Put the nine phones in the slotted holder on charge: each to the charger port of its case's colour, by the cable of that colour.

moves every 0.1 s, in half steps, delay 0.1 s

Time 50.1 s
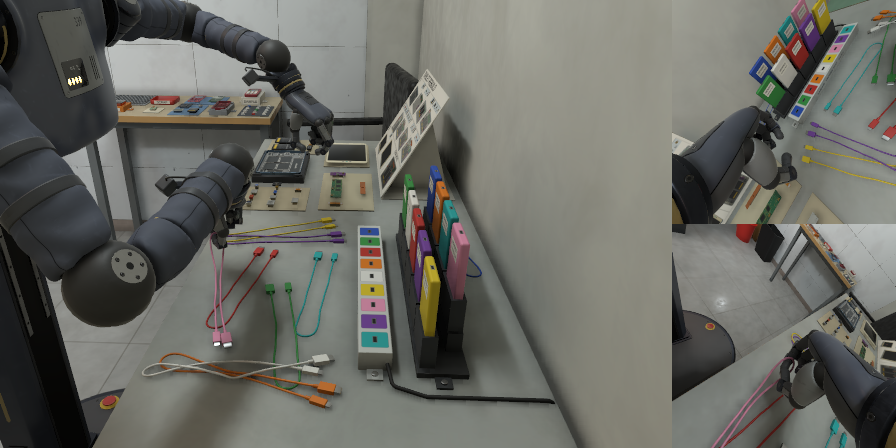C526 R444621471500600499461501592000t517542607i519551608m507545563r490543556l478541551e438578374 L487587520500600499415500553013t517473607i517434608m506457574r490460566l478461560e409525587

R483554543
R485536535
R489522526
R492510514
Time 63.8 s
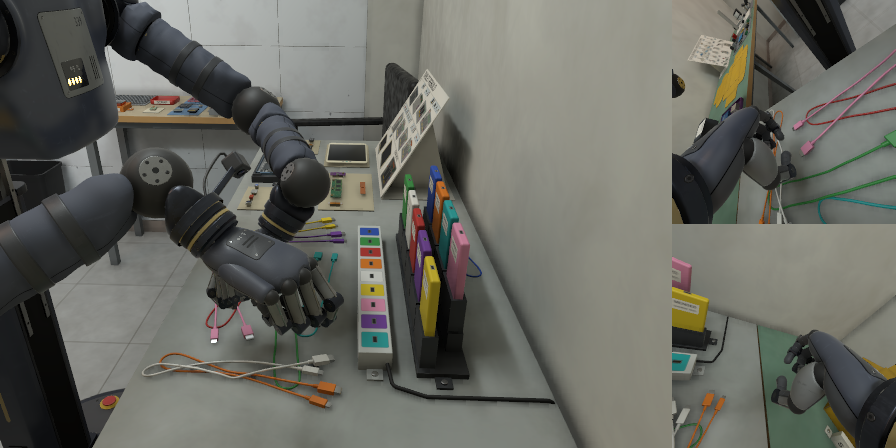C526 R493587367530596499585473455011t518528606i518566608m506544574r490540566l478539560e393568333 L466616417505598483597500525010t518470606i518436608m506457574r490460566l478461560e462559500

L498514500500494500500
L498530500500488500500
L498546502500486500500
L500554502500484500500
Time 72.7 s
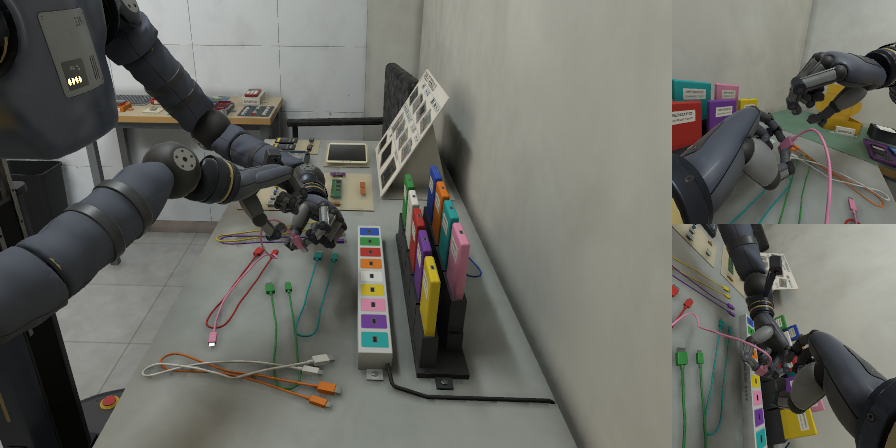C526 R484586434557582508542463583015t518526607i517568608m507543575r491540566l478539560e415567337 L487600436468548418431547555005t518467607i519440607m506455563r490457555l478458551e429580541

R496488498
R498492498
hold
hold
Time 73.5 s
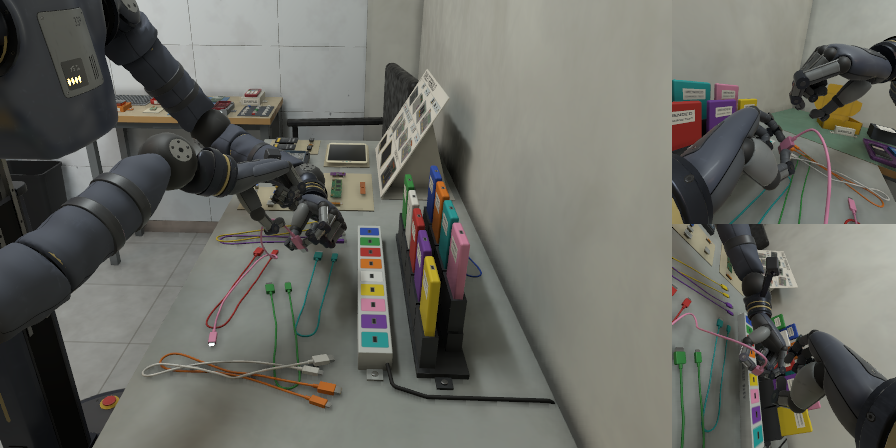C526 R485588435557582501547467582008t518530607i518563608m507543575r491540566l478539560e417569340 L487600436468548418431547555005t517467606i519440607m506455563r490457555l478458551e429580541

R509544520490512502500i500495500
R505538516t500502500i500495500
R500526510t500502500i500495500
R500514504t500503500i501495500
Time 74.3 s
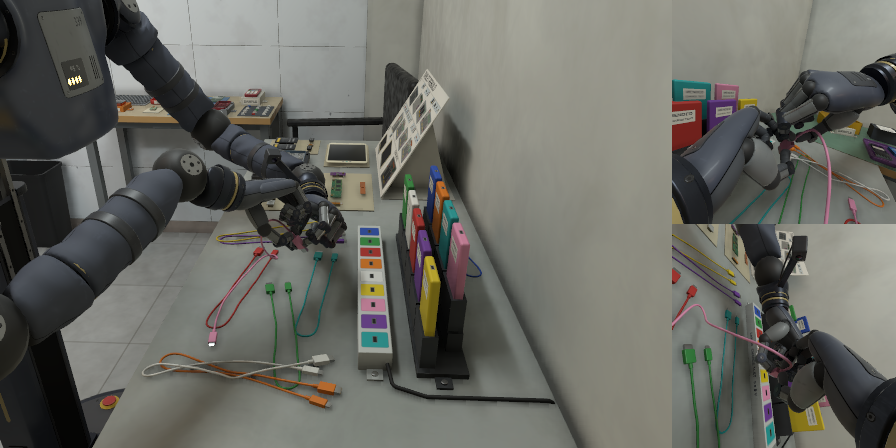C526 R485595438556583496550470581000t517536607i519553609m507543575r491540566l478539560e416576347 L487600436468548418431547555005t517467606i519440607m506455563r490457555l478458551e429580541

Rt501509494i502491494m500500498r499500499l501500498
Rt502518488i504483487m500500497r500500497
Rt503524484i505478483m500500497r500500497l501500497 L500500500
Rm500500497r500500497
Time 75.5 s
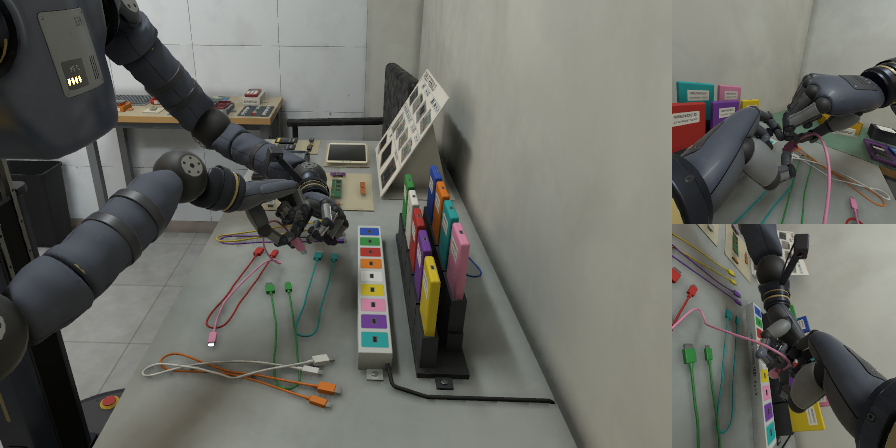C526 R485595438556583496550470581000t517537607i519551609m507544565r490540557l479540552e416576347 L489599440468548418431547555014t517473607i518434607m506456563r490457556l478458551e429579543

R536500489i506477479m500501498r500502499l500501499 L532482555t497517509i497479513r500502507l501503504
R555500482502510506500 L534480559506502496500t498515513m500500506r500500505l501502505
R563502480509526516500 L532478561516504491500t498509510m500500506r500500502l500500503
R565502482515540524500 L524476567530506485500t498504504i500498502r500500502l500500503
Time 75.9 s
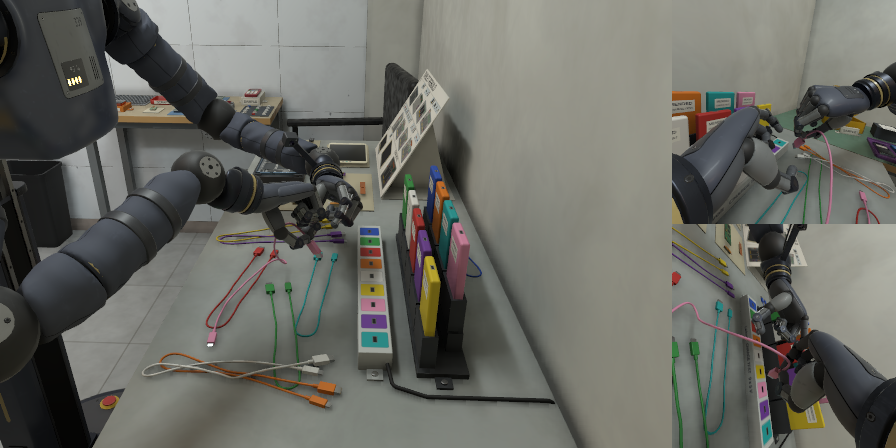C526 R495596434551586494558471576000t517537607i519551609m507545563r490542556l478541551e421575348 L496595452469553421433546558043t515493619i515413620m506456571r490459562l478461557e432573549

R563500482517550529500e538514553 L515474578539508481500t498501501
R558500484517552531500 L501476582545510476500t501500500m500500501r500500502
R556504484517552531500 L487480578549512474500r500500502l501500502
R553510482517552531500 L478482575549512474500e498418564
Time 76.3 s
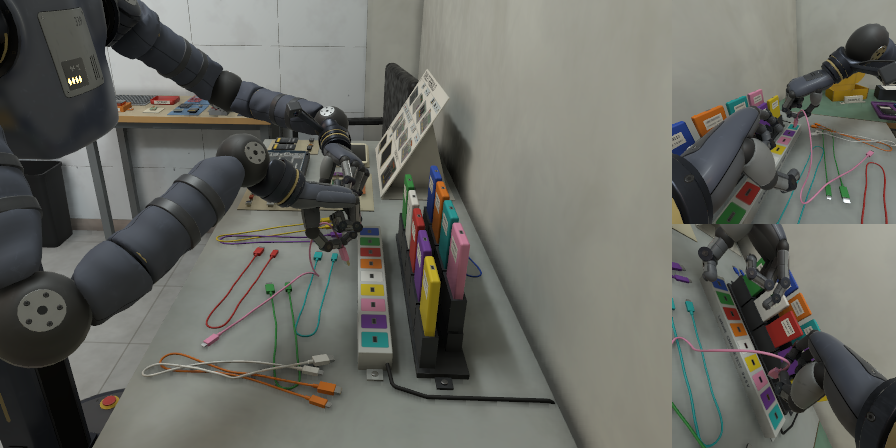C526 R507597431527596491587480545000t517537607i519551609m507545563r490542556l478541551e429578360 L497592469475580445444535575044t514493620i515412621m506456574r490459564l479461559e435557563

R551516482515552532500 L474482571549512474500l500500501
R546526485515548530500 L472484573549512474500r500501501
R538534487513544526500 L470486575547510474500
R524538491511534520500 L470486573543510479500
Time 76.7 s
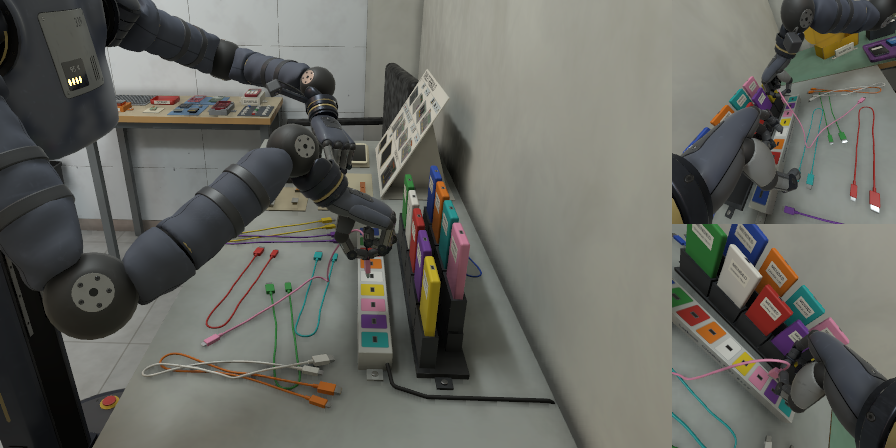C526 R516603427503600497599498510000t517537607i519551609m507545563r490542556l478541551e435579372 L491589487490597478456515588044t515493620i515412621m506456574r490460566l478461560e431542574

R512538496506524512500 L472488567535508483500
R504532498504514506500 L478490555526506487500
R500524498 L485494541516504491500
R500516500 L491496522510502496500
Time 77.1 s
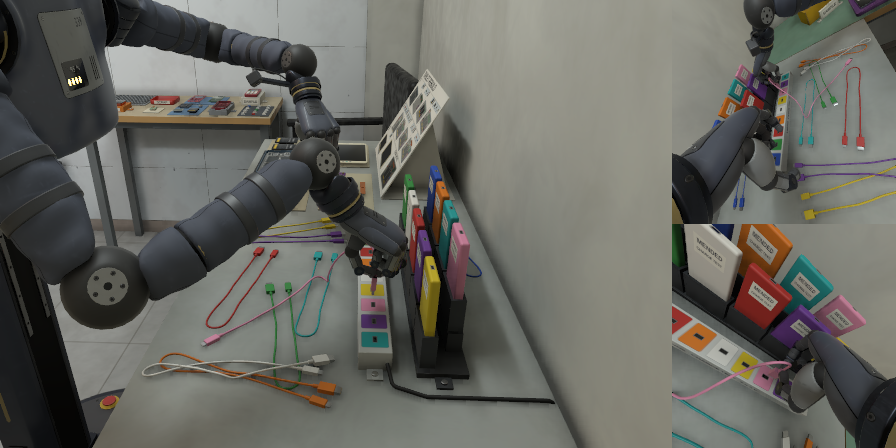C526 R517609427496600501600504498000t517537607i519551609m507545563r490542556l478541551e435580376 L487587500500600498460501592044t515493620i515412621m506456574r490460566l478461560e425535580

R500510500 L496498508
R500504500 L500500502
hold
hold
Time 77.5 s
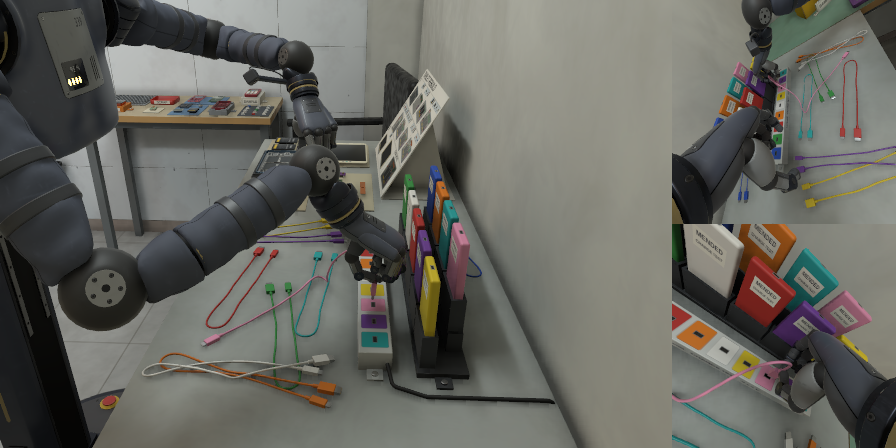C526 R518611427497600501600503498000t517537607i519551609m507545563r490542556l478541551e434580376 L487587501500600500461500592044t515493620i515412621m506456574r490460566l478461560e424535581

R500500500
R498504500496500492500
R498508498493500482500
R496510498491498476500
R496510498491498478500
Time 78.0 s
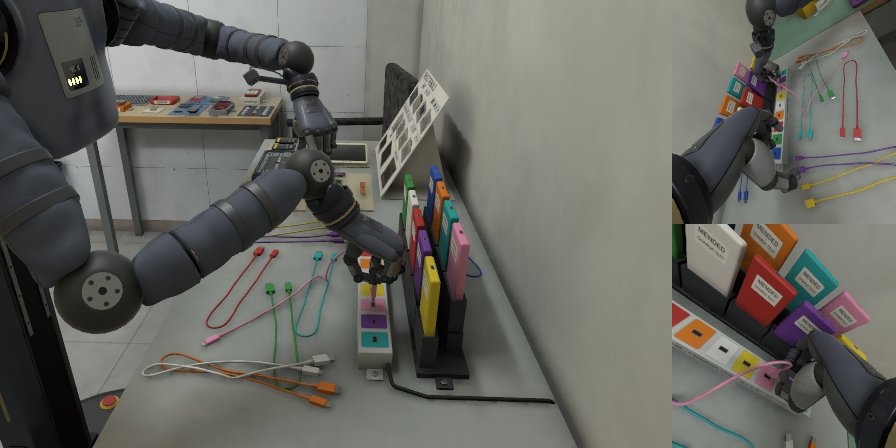C526 R518612427505600498600495498000t517537607i519551609m507545563r490542556l478541551e431582375 L487587501500600500461500592044t515493620i515412621m506456574r490460566l478461560e425535580

R498510498494500486500
R500510500
R502510500
R500512500
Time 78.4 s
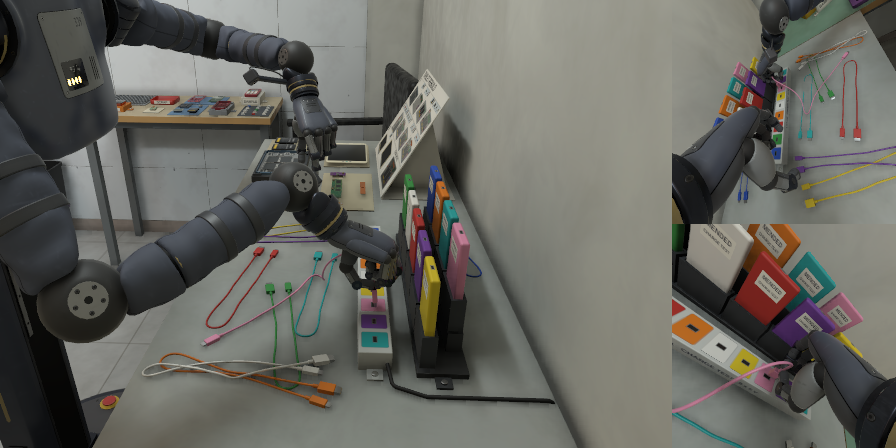C526 R518614426513599494599486499000t517537607i519551609m507545563r490542556l478541551e429583374 L487587501500600500461500592044t515493620i515412621m506456574r490460566l478461560e425535580

R498516500
R498520500
hold
R498520498
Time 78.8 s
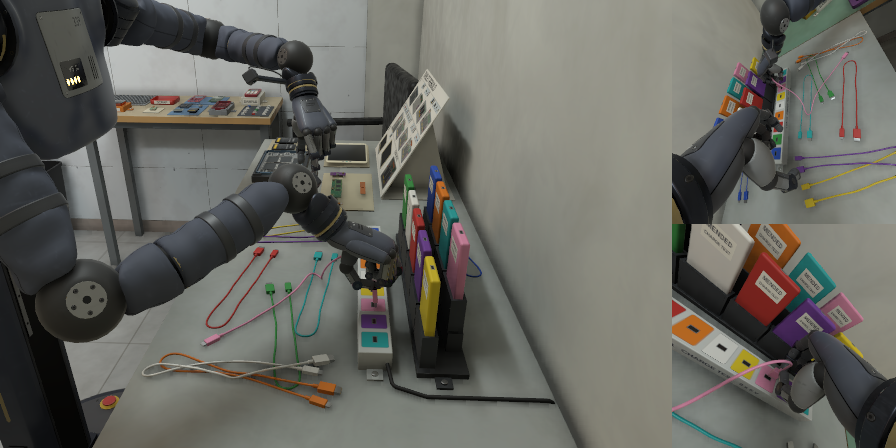C526 R518614427514599494599486499000t517538606i519550608m507545563r490542556l478541551e429584374 L486587501500600500461500592044t515493620i515412621m506456574r490460566l478461560e425535580

Rt504523484i505479483r500501499l500501499
hold
Ri505479482
R500508500504500504500i505481483e502496492
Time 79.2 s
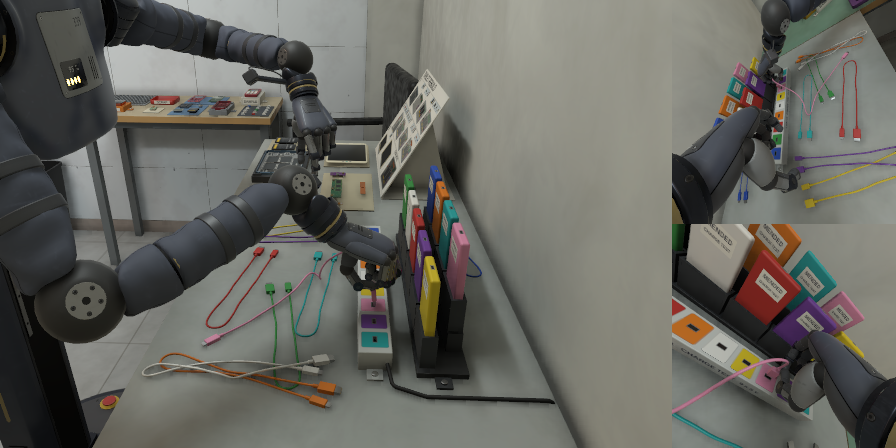C526 R518614426514599494599486499000t517539605i520549607m507545563r490543556l478542551e429584374 L486587501500600500461500592044t515493620i515412621m506456574r490460566l478461560e425535580

R500498498508498506500
R504494496518498509500
R504492494528498513500t504522485i504482485
R502492494526498511500t504520486i504483486r500500501l501499501
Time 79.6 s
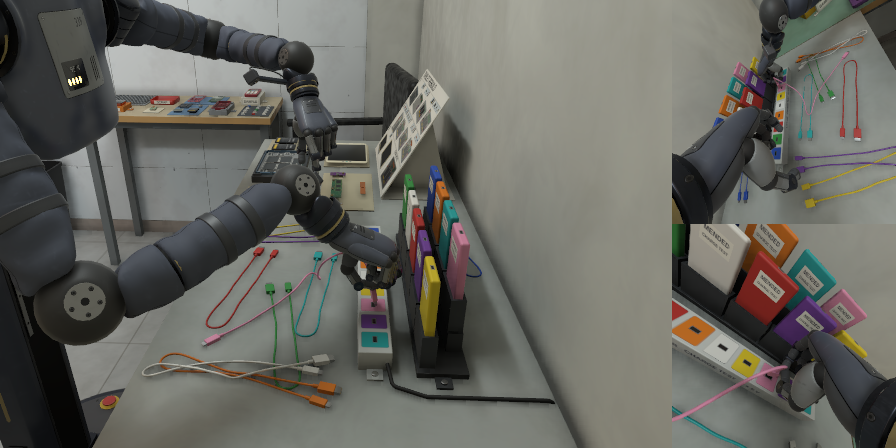C526 R518614426509600504600491499000t517540606i520549607m507545563r490543555l478542551e429582371 L487587501500600500461500592044t515493620i515412621m506456574r490460566l478461560e425535580

R500494496520498507500t504523483i505479481
hold
R500500498r499500500 L500500500
Ri505478481l500501499
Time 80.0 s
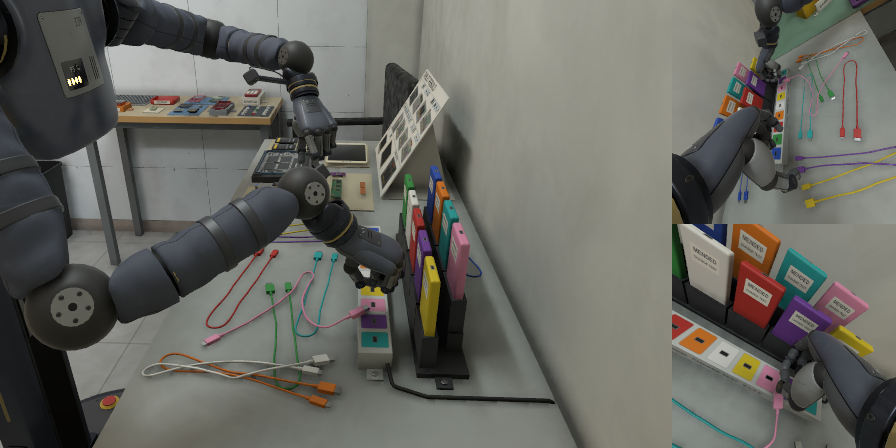C526 R518613426504599516600496500000t517540606i520549607m507545563r490543556l478541551e428582370 L487587501500600500461500592044t515493620i515412621m506456574r490460566l478461560e425535580

R500500500t503517489i503486489m500500501l500501500
Rt502514492i502489492m500501499r500501498l500501499
Rt502509494i502493494m500501497l500501498
Rt501506496i501496496r500501498
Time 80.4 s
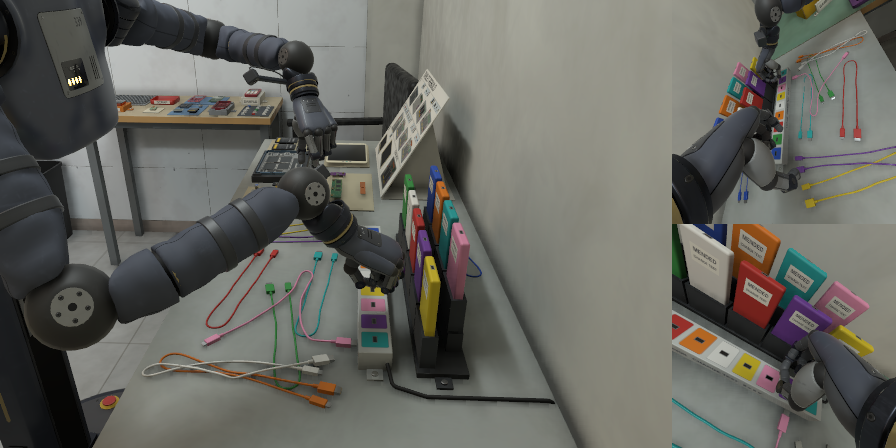C526 R518613426504599516600496499000t517540606i520549608m507545562r490543555l478542551e428582370 L487587501500600500461500592044t515493620i515412621m506456574r490460566l478461560e425535580

Rt501505496i501497497m500501497r500501498l500501498
Rt501502498i501499499 Li500501499
R500496500t500500498i500501499m499500500 L504500486500502496500t501495494i501509487
R500492500t500494500i499508501m500498506r500499503l501497504 L509498462502508492500t501488487i501512487
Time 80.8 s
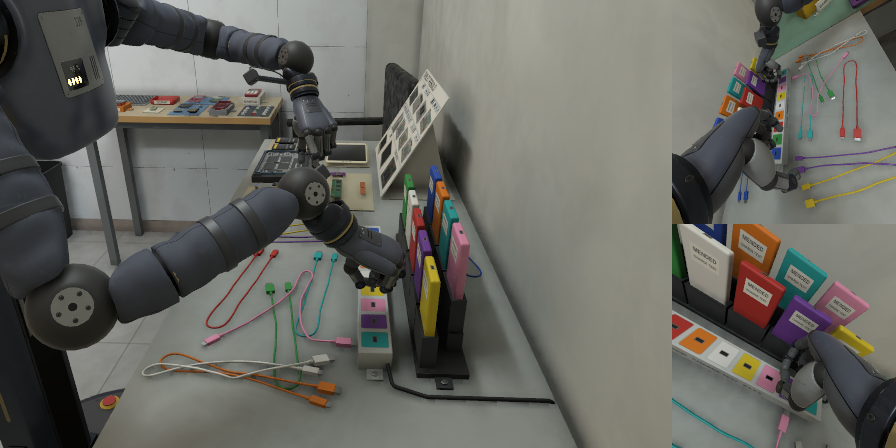C526 R518613426504599516600496499000t517540605i520551607m507546559r490544554l477544548e428582370 L487587501500600500461500592043t515493620i515414620m506456574r490460566l478461560e425535580

R500482500t500488502i498515501m500498512r500497510l502496508 L512496434503516484500t501489488i501510490
R500472498t500488502i498515501m500499509r500497509l501497507 L515494411505522474500t501491492i501510497
R500460498m500500506 L519494397505530464500t501493498i501511500
R500450500i499503500m500500505r500500502l500500502 L518496391505534458500t501490499i500505500
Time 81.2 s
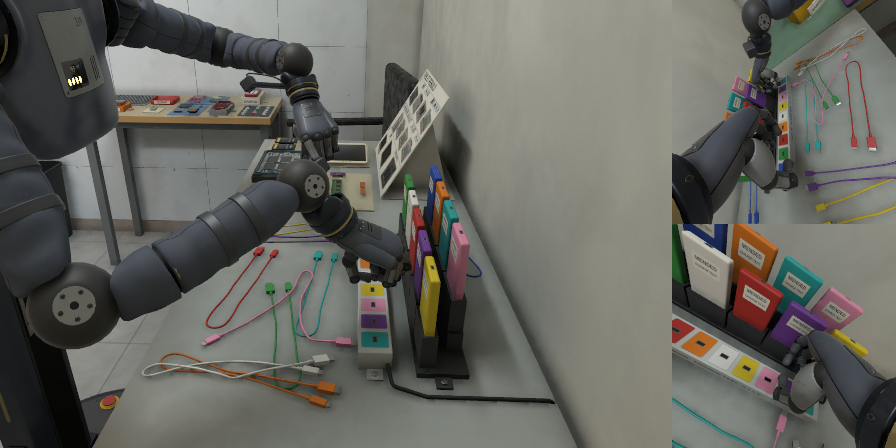C526 R518608426504599516600496499012t517528607i518566608m507544570r490541562l479540556e430581369 L490586486515599502473502596022t516480607i517429607m506456574r490460566l478461560e436542572

R484446489500504498500r500500502l500500502 L518498389507536458500t501492500i501504500
R461448469498510496500t501500500i500499500r500500502 L520502387507536458500t500500499i501504498m500500499r500500499l500500499
R440448450498518492500t500501500i500499500r500500502l500500502 L522512383505532464500t500503500i500502500m500500501r499500500l501500500
R430444440496524490500 L524524377503524472500t501500500m500500501
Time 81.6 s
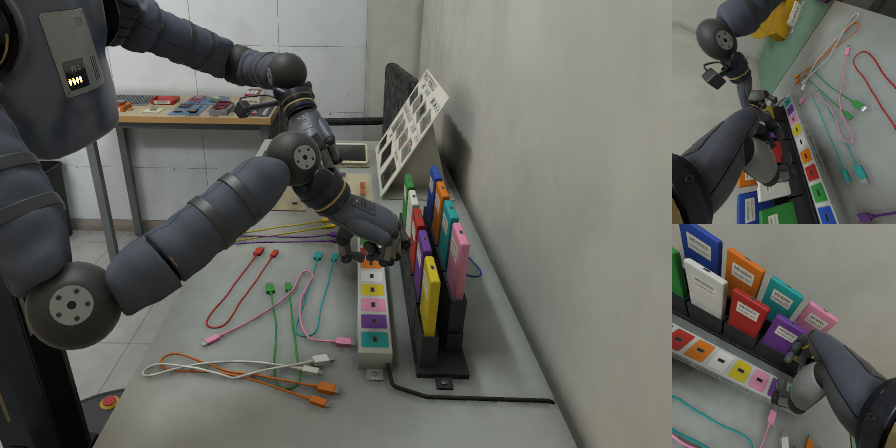C526 R513597422508599515600493494014t517527607i518567608m507544574r490541565l478540558e427581365 L496586462544590498500502600012t517473606i518436607m506456574r490460565l478461559e448550557

R430448428494528488500i500499500 L526538377501514484500t501497500r500500501
R437458416494532486500t500501500 L528548379t500498500i500502500e544536390
R449474404494534486500e440494444 L528556381500500498500t500493497i502508496m500500497r500500498l500499498
R462490393494532488500 L528558381t500499500i500501500m499500500r500499500l500499500
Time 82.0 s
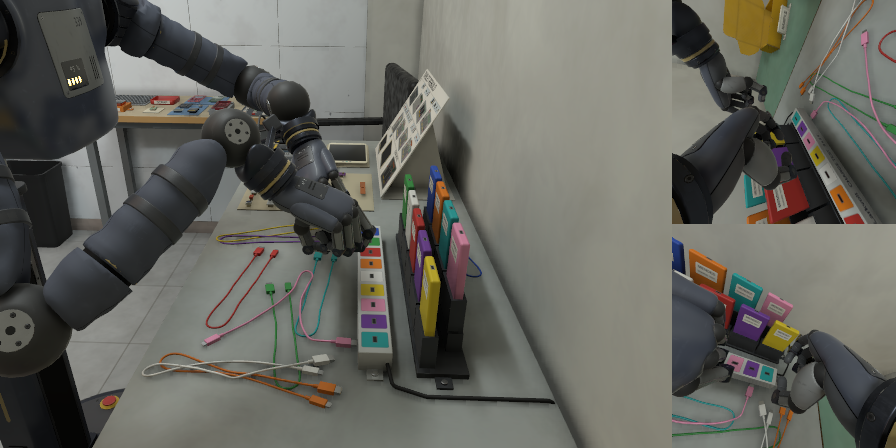C526 R499587406520598508595483474012t517528607i518566608m507544574r490541566l478540559e415581354 L502594436552585495509500600010t518472606i518437608m507457574r490460566l479461560e458558534

R475500397496528488500 L523566397i500497501m500500501r500500501
R481504409496522490500 L517570421r500500501l500500501
R486504430496516494500 L510566452
R492502452498510496500 L507556476
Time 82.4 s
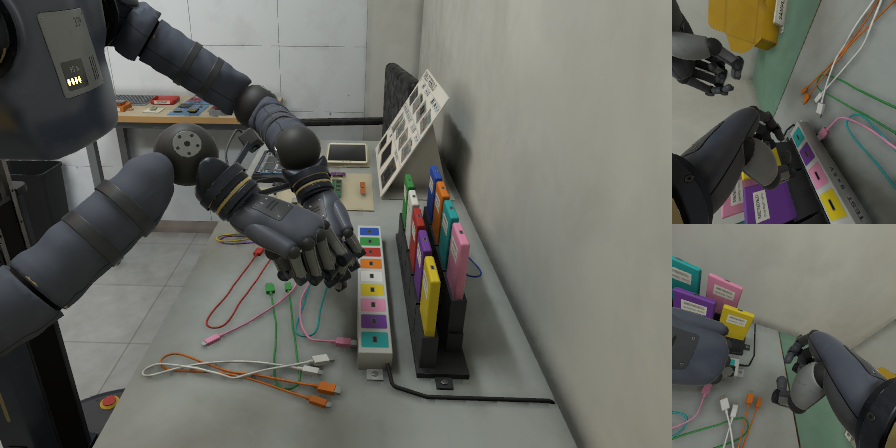C526 R494586385528596501587475457012t517528607i518566608m507544574r490541566l478540559e402578345 L506608415553585496509499600009t518470606i518436608m506457575r490460566l479460560e458564515

R495502474 L504542492
L502526498
R500500498 L500512498
hold
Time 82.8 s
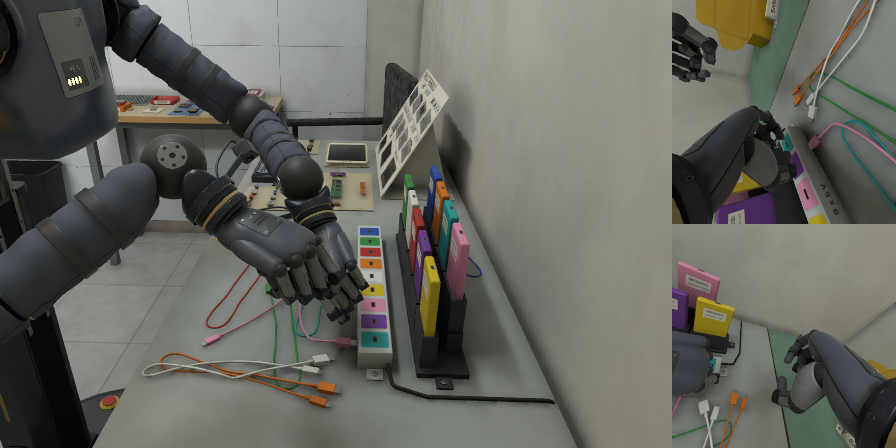C526 R493587380530595500585473455012t517528607i518566608m507544574r490541566l478540559e400577343 L507615413553585496509500600010t518470606i518435608m507457575r490460566l479461560e457566512

R500500500
hold
hold
L500510502
L500524502
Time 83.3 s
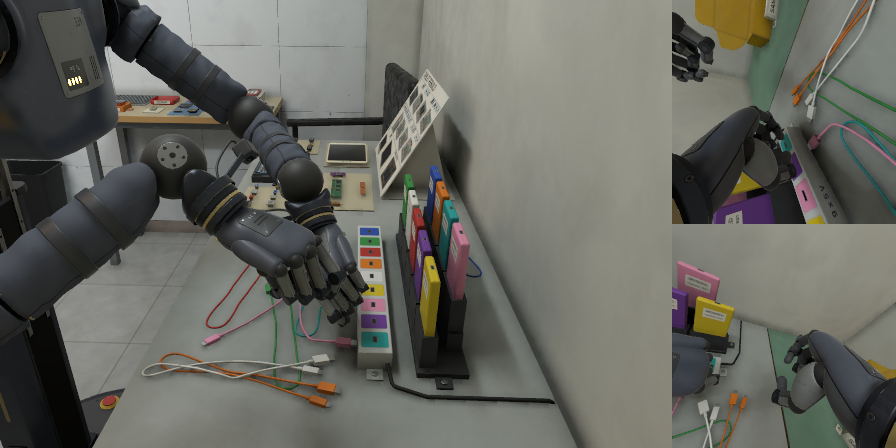C526 R493587380530596499585473455012t517528607i518566608m507544574r490541566l478540559e400577343 L507616413553585495509500600010t518471606i518435608m507457575r490460566l479460560e457566512

L500540500
L500552500500502500500
L498552500
L500542500
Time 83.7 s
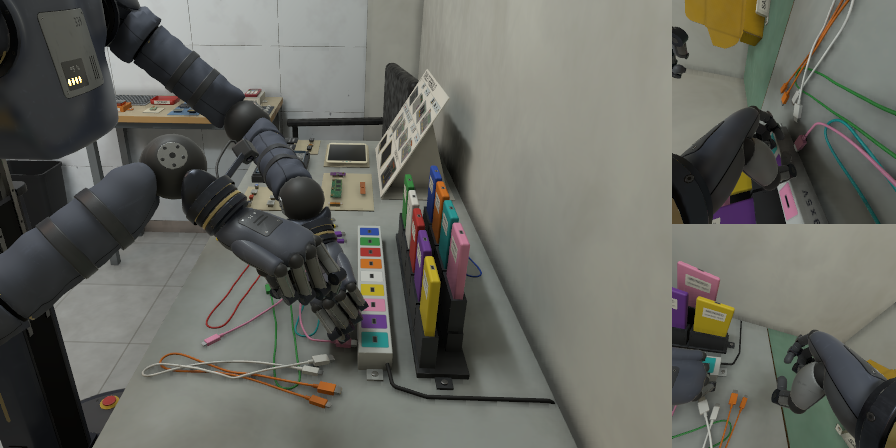C526 R493587380530596499585473455012t517528607i518566608m507544574r490541566l478540559e400577343 L507626413553585495509500600010t518471606i518435608m507457575r490460566l479460560e455569510

L500530500
L500520500
L500510500
hold
